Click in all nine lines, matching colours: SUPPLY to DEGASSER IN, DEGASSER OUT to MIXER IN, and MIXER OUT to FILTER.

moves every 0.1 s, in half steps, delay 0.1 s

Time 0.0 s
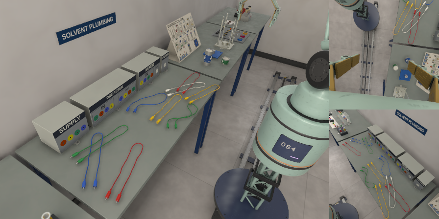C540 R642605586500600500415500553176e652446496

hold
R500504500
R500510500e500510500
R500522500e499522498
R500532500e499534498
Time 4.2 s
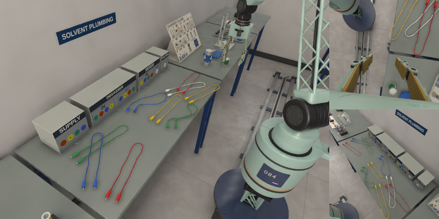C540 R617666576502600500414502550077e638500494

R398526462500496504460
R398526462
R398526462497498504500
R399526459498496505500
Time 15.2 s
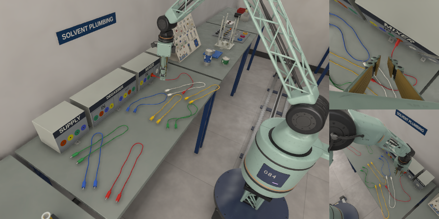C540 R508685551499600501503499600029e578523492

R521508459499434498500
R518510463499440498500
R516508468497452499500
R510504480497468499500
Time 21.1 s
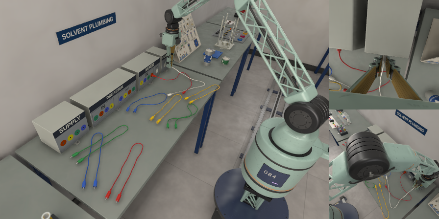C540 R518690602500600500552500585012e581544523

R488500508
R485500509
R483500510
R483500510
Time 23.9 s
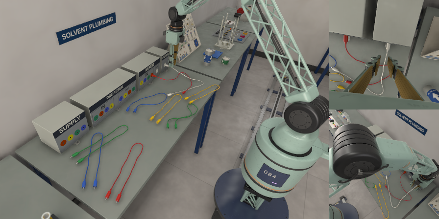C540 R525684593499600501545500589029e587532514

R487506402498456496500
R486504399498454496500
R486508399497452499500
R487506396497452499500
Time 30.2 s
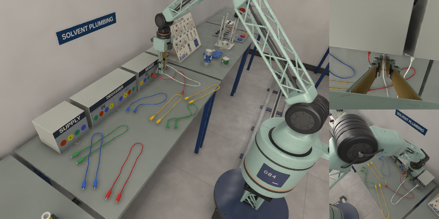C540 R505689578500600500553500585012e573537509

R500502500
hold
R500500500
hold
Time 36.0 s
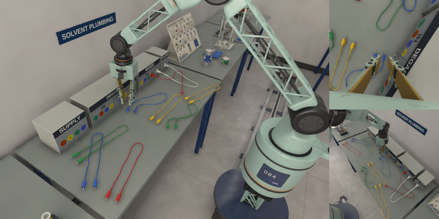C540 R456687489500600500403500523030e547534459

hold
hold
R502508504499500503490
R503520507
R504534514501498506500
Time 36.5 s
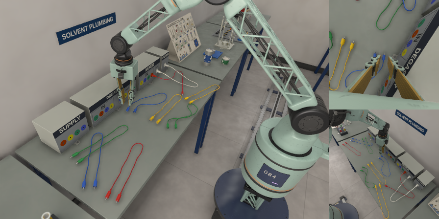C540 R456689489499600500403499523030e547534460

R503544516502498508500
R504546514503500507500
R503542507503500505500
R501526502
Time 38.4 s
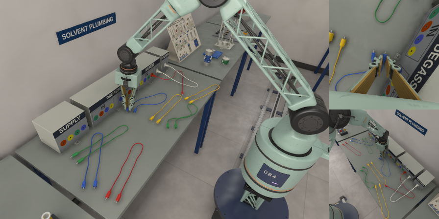C540 R457699492494600501403494522012e546536462

R509448496
R515436499499508498500
R520438510498518496500
R529456528496532497500
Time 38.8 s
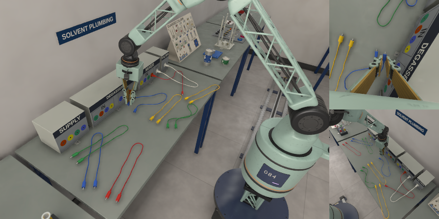C540 R460686492494600502404494529012e553529461

R534474544495548498500
R537490556495558498500
R540496563496564497500
R539500565498566496500
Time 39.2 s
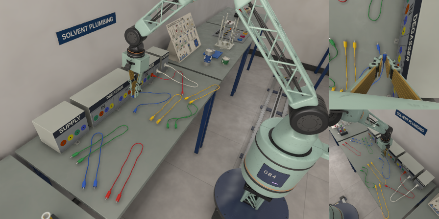C540 R468683504495600500425496566012e558526467

R539502564498566496500
R539502564498566496500
R540500563498566496500
R540500563500564496500
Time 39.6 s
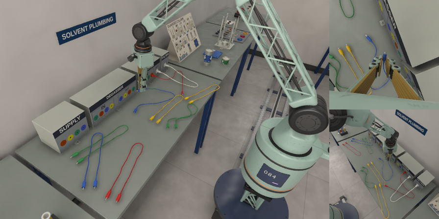C540 R477683518497600499467500594012e562526475

R539500565501564497500
R539500564501566497500
R539500564501566497500
R538500562500564496500
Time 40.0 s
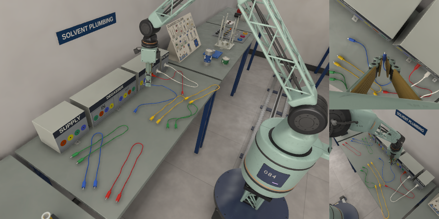C540 R486683532498600500518501598012e566526483

R534502559500558496500
R521508550501544497500
R503518539502530499500
R485526529502516499500
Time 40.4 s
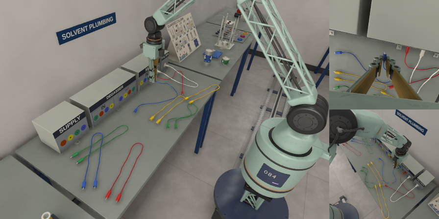C540 R490685544500600499551501586012e567529490

R475532523
R477526513
R487512506
R495502503
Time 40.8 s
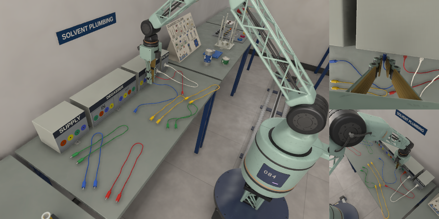C540 R486690547501600499552500585012e563535493

R498502501
hold
hold
hold
R495498504
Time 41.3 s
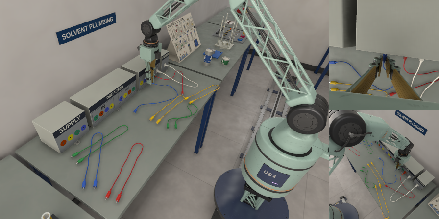C540 R486690547500600500552500585012e563534493

R492498506
R490500507
R490502507
R488502508
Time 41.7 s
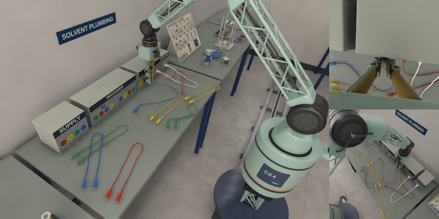C540 R484690549500600500552500585012e562536493

R485500509
R481500511
R481498511
hold
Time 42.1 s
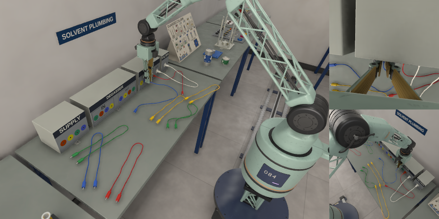C540 R482690550502600499552500585012e560539495

R488500508
hold
hold
R495498503
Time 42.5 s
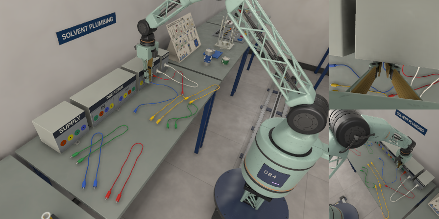C540 R482690550501600499552500585012e560538495

R500498500
R502498499
hold
hold
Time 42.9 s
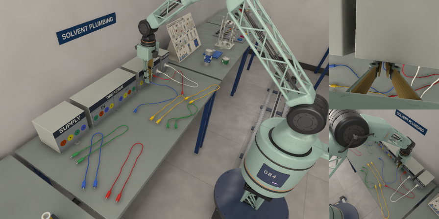C540 R482690550500600500552500585012e561537494

R500498500500500500517
hold
hold
hold
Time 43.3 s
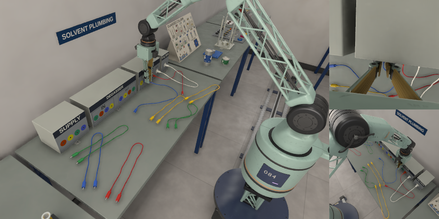C540 R482690550500600500552500585023e561537494

hold
hold
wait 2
R505496496
R512492492
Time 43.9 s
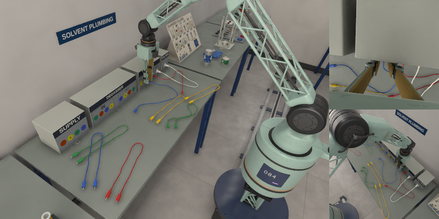C540 R483690549500600500552500585029e561537494

R525482484
R536476474500498500500
R534470464500490500500
R523476456500478500500
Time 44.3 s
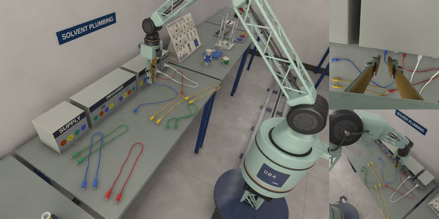C540 R489685544499600500550500587029e567529489

R502490444499460498500
R484498437499446498500
R470506432500438496500
R467506429499436498500
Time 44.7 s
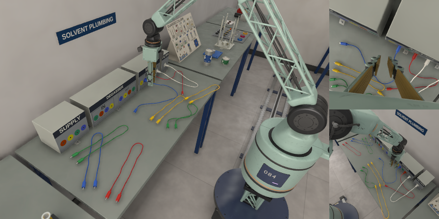C540 R487684531500600501514499599029e566526481

R464508428497434499500
R469506429498434501500
R466506428498434501500
R469504429500434500500
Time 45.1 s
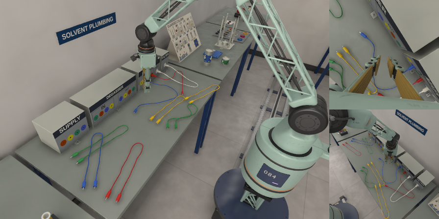C540 R479685515500600501463499593029e561526473

R467506429498434501500
R468506427498434501500
R467506429498434501500
R469506429498436501500
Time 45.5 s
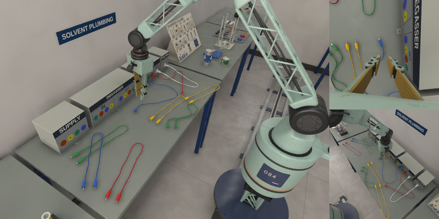C540 R472687499500600501422499563029e557527465

R474504439498444501500
R477504451498454501500
R486502469498470501500
R493502486498486501500
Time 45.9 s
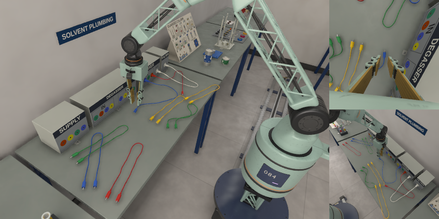C540 R467688488500600501405500532029e553527459

R498500496
R499500498
R499500498498500501500
hold
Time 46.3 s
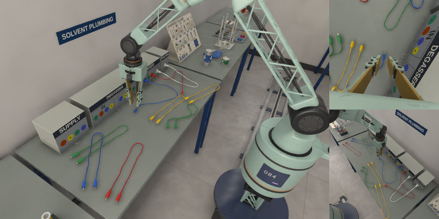C540 R467688487500600500405500530029e553527459

hold
hold
R502508504
R503520505
R502536510
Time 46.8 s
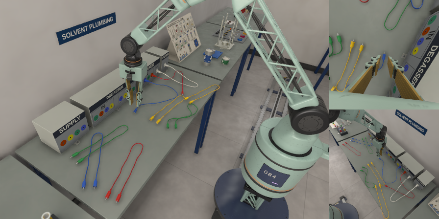C540 R467689487500600500405500530029e553528459

R503546512
R503548512
R503540505
R501526502
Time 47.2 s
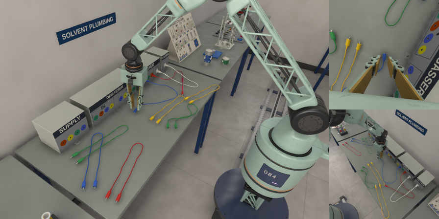C540 R468698490500600500405500530029e549533462

R500514500
hold
hold
hold
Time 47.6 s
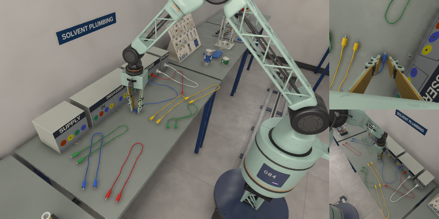C540 R468701490500600500405500530029e548534462

R500500500500500500470
hold
hold
hold
hold
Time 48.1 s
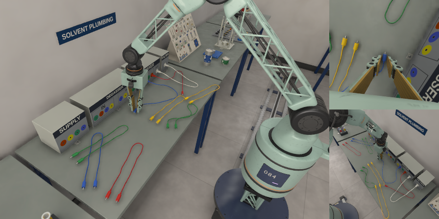C540 R468701490500600500405500530013e548534462

hold
hold
hold
R500492500
R500480500
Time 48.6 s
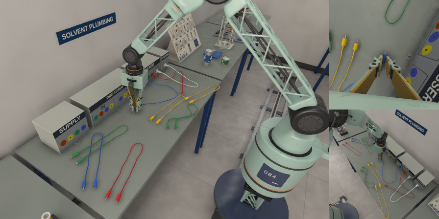C540 R468701490500600500405500530012e548534462

R500460500
R500442500499502498500
R500432500499510498500
R496436502499522498500
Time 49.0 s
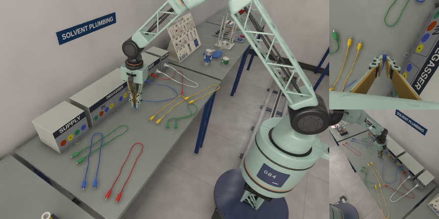C540 R468689490499600500406500533012e553528460

R494460501499540498500
R492480502499556498500
R490494502500566500500
R490500502500568500500
